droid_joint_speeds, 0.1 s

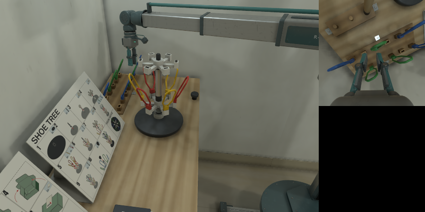R joints 23 85 281 281 10 -93 -1, 970 -356 157, -6 21 -98, 39 91 17, 24. Torso joints 705. Base. Camera 652 834 749, 12 -80 -59, -99 -14 -1

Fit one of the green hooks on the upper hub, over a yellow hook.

[-0.02, -0.07, -0.002, -0.001, 0.00, 0.08, 0.00, 0.75, 0.000, 0.000, 0.000, 0.00]
